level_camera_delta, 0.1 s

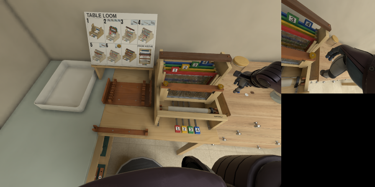R 439 439 333, 0 100 1, 55 -1 84, 40, tips 13 13 104, 20 66 105, 5 65 105, -9 34 55, -18 33 50. Base. Head -10 56. Camera 1489, 0 83 56, 100 0 0

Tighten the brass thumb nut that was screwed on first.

R527495452500488500501t500500500i500501500m500500500l501500500 B500500500
